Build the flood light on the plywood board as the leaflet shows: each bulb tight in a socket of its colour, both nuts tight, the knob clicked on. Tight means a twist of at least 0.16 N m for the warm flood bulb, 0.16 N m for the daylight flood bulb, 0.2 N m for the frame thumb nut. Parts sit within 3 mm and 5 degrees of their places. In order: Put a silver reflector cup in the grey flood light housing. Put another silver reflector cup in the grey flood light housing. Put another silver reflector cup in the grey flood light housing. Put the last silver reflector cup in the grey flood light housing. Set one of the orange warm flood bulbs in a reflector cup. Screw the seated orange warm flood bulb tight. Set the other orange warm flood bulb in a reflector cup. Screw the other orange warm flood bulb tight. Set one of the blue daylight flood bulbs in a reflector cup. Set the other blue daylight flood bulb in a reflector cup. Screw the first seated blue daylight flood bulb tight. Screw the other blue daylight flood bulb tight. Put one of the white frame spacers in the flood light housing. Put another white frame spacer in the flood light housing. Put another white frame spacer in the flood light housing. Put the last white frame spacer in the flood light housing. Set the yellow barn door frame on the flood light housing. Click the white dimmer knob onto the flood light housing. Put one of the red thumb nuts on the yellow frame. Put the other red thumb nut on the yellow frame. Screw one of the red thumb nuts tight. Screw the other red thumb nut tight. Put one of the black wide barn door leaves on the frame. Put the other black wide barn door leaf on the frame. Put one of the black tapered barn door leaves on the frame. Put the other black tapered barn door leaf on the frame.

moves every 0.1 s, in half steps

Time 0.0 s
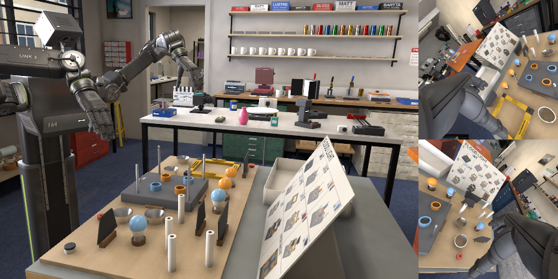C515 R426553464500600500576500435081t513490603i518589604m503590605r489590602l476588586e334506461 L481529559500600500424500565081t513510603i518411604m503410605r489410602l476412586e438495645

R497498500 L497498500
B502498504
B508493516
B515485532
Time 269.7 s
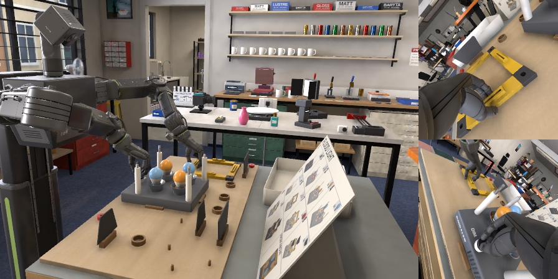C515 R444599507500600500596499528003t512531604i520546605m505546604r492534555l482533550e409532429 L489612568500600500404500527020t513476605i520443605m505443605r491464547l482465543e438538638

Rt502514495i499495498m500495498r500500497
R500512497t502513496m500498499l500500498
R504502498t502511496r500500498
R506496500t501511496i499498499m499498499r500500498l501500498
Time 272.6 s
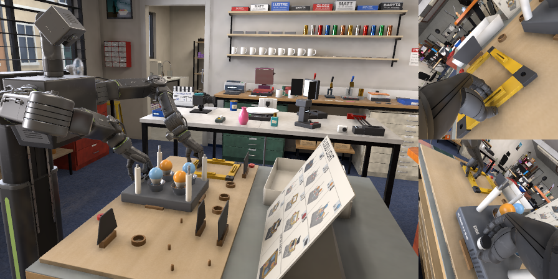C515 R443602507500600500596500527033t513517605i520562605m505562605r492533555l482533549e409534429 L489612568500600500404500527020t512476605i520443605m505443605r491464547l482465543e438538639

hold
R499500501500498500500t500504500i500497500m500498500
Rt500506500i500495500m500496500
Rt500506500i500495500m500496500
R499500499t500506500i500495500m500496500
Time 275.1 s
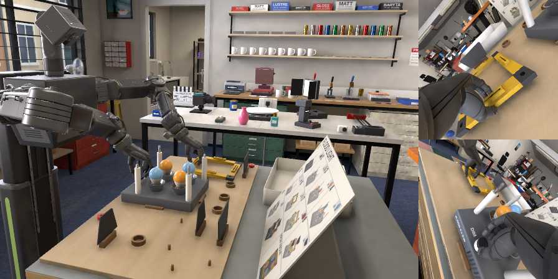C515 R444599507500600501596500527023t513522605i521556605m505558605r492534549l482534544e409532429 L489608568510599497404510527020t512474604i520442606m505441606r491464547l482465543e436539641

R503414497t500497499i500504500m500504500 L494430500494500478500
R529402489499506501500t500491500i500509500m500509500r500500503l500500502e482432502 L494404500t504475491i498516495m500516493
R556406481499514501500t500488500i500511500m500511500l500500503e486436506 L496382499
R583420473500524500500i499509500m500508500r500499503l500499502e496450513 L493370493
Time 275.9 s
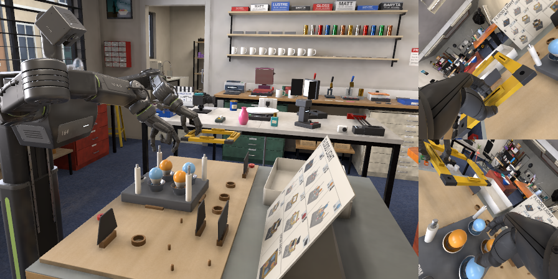C515 R465574501499600500600501507048t513509604i520569605m505569605r492533554l482533549e407517432 L486576563517598495405518527020t513474605i520442606m506441606r491464547l482465543e432529643

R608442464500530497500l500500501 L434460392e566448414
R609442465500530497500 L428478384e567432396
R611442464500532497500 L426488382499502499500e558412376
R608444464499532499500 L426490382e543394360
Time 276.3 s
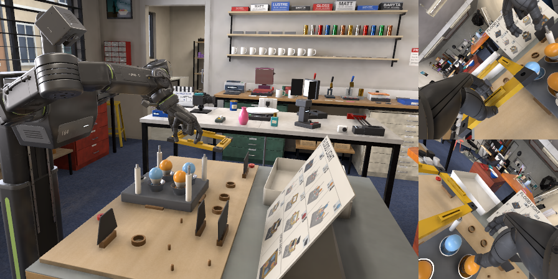C515 R484565495499600500600501490048t513509604i520569605m505569605r492533555l482533550e412514439 L475571544517598495405518527020t513475605i520442605m506442606r491464547l482465543e443518628

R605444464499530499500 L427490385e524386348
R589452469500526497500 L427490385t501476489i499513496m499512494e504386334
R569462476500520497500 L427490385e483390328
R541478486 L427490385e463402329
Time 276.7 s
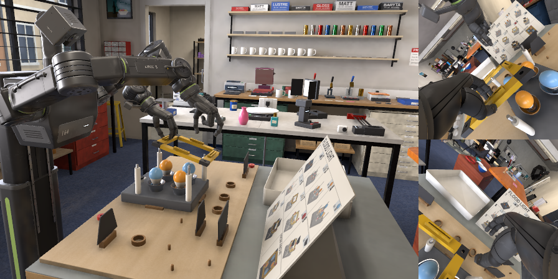C515 R501556490499600501597502474048t513509604i520569605m505569605r492533555l482533550e418512448 L463570522517598495406518527015t513471604i520443606m506443606r491464547l482465543e446499601

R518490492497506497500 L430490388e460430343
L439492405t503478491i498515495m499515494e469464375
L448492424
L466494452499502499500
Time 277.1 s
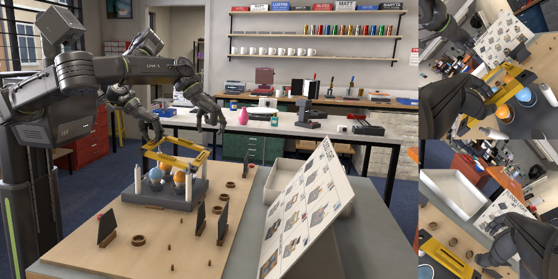C515 R503555489500600500596500473048t513509604i520569605m505569605r492533555l482533550e419512450 L453569506518598495406518527015t513471604i520443606m506443605r491464547l482465543e441490578

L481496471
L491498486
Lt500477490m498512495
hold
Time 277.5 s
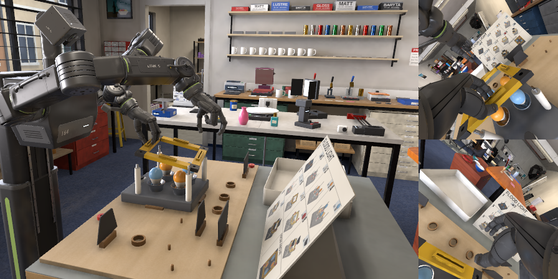C515 R503556489500600500596500473048t513509604i520569605m505569605r492533555l482533550e419512450 L452569504518598495406518528015t515472604i520443606m505444605r491464547l482465543e440490574

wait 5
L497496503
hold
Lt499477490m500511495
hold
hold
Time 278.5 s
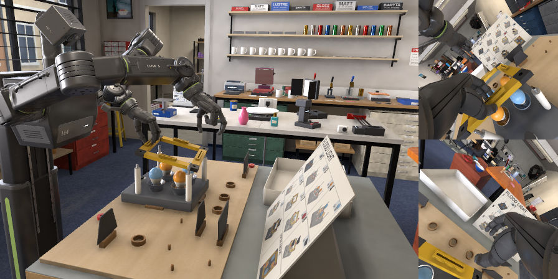C515 R503556489500600500596500472048t513509604i520569605m505569605r492533555l482533550e419512450 L452569504518598495406518528015t514472604i520443606m505444605r491464547l482465543e440490574

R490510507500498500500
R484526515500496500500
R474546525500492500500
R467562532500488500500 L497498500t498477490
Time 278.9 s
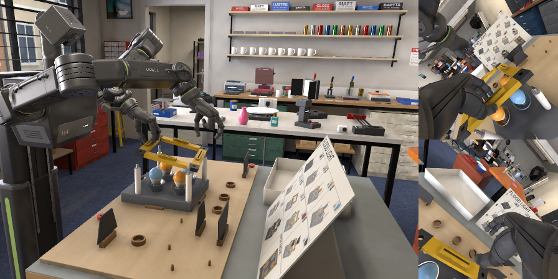C515 R500560492500600500597500475048t513509604i520569605m505569605r492533555l482533550e419514449 L452569504518598495406518528015t514472604i520443606m505444605r491464547l482465543e440490574

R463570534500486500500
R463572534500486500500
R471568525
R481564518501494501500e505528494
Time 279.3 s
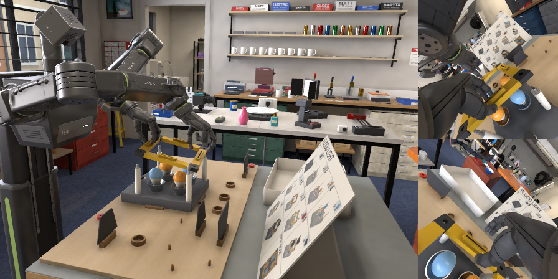C515 R495572496500600499598500482048t513509604i520569605m505569605r492533555l482533550e419518447 L452569504518598495406518528015t514472604i520443606m505444605r491464547l482465543e440490574

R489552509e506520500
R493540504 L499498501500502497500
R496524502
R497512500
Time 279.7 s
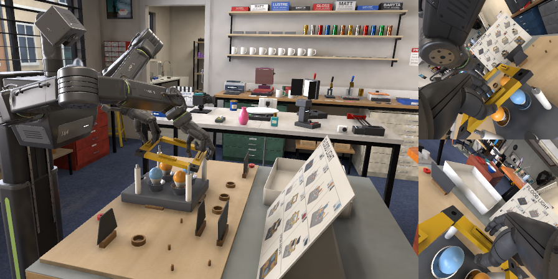C515 R494579497500600500598500483048t513509604i520569605m505569605r492533555l482533550e420521446 L452569504518598495406519528015t514472604i520443606m505444605r491464547l482465543e440490574

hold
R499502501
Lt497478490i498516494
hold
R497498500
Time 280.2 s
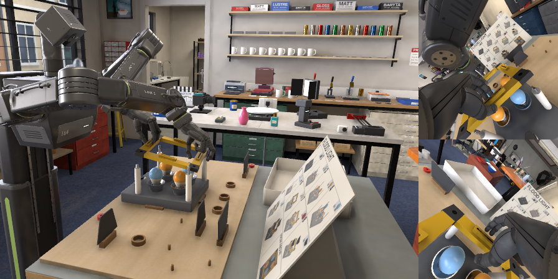C515 R495580497499600500598501483048t513509604i520569605m505569605r492533555l482533550e420521446 L452569504518598495406519528015t513472604i520443606m505444605r491464547l482465543e440490574

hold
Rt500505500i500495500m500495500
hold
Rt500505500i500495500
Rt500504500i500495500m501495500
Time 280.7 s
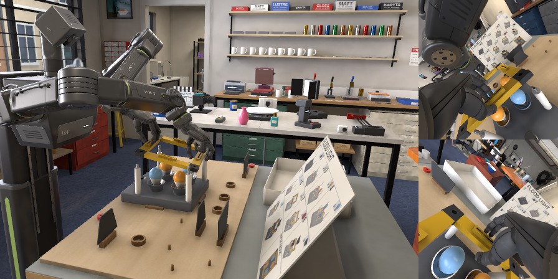C515 R495580497499600500598501483039t513513604i520565605m505565605r492533555l482533550e420521446 L452569504518598495406519528015t513472604i519443605m505444605r491464547l482465543e440490574

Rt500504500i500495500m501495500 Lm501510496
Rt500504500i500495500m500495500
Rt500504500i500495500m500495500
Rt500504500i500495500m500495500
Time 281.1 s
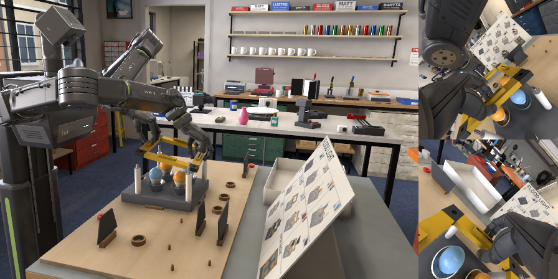C515 R495580497499600500598501483031t513517604i520559605m505560605r492533555l482533550e420521446 L452569504518598495406519528015t513472604i519443605m506444605r491464547l482465543e440490574

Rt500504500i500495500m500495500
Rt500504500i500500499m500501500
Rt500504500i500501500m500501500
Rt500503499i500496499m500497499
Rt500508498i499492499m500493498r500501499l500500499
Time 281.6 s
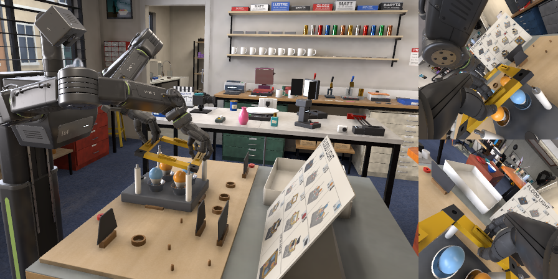C515 R495580497499600500598501483024t513521604i520557605m506558605r492533555l482533550e420521446 L452569504518598495406519528015t513472604i519444605m507445605r491464547l482465543e440490574

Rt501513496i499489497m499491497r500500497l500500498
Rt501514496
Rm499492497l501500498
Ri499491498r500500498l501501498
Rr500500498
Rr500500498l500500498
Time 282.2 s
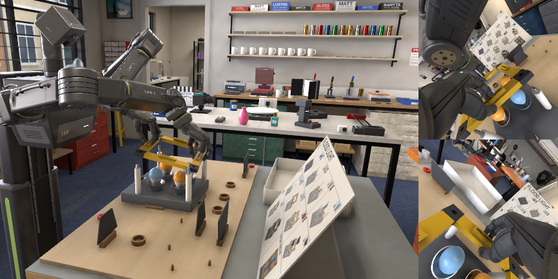C515 R495580497499600500598501483022t513522604i520556606m505556605r492533550l482534546e420521446 L452569504518598495406519528015t513472604i519444605m507445605r491464547l482465543e440490574

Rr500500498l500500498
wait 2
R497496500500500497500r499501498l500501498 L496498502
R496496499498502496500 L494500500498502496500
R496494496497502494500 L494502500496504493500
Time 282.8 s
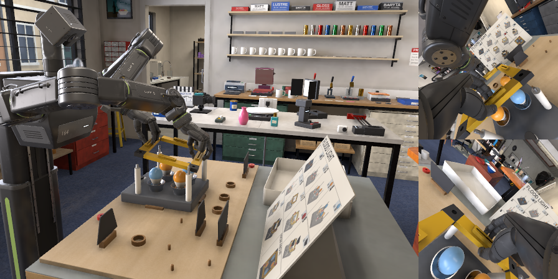C515 R495579497501600500598499482022t513522604i520556606m505556605r491534548l482535543e420521446 L452569504519598494406520528015t513472604i519444605m507444605r491464547l482465543e440490574

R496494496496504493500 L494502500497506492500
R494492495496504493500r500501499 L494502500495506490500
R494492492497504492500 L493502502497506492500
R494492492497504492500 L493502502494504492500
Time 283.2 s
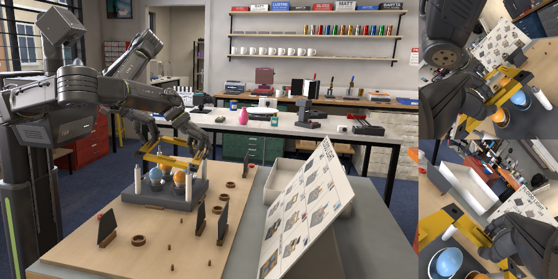C515 R495579497505600498598495481022t514522604i521556606m505556605r492535547l482535543e419520446 L452570504523597492408524530016t513472604i519443605m507444605r491464547l482465543e440490574

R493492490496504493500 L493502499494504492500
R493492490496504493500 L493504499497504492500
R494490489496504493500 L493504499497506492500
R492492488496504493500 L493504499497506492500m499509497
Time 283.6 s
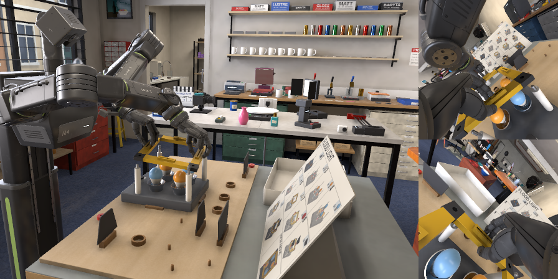C515 R494578496508600496597491479022t515522604i521556606m505557605r492535547l482535543e419520446 L451571504526596490409528531016t513472604i519443605m507445605r491464547l482465543e440491573

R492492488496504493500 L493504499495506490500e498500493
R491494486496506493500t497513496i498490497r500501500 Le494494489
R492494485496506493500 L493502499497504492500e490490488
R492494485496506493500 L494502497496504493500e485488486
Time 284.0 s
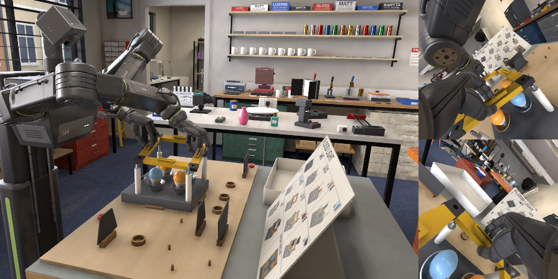C515 R494576495513599493596486477022t515522604i521556606m505557605r492536547l482535543e419519445 L451572505530594486411533532015t512472604i519444605m506444605r491464547l482465543e440490571

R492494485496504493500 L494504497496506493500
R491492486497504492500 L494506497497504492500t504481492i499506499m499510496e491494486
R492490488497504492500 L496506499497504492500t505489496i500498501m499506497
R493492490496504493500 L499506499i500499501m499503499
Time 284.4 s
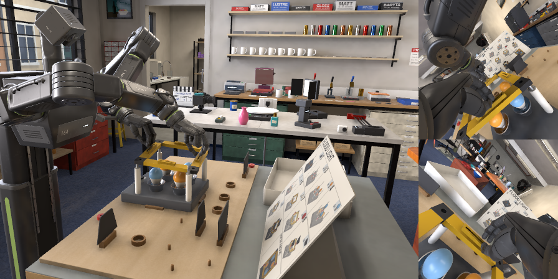C515 R493575493517598491595481475004t512533601i519547603m505550603r492536547l482535543e418518444 L450573504534593484414538534000t511458600i518454603m505451603r491464547l482465543e438489569

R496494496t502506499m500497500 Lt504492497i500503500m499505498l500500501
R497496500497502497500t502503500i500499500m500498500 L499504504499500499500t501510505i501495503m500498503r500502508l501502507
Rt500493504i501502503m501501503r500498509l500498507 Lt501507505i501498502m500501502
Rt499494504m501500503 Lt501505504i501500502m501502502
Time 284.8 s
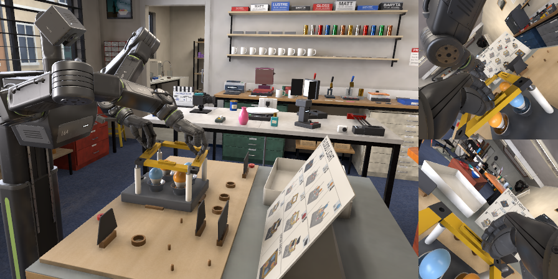C515 R493575492518598489595480475003t513533602i519547605m505549604r492534551l482533546e418518444 L451573504535592483414539534001t512465604i519451605m505451605r491466554l482467549e438489568

Rt499496503i501500502m501499502r500499507 Lt501500501i501503500m500504500
Rt500502501i500495500m500496500 Li500505500m500505500
Rt500504501i500494500m500494500 Li500506500m500506500
Rt500495500i500506500m500506500 L499500501501500501500t500508500i500496500m500498499
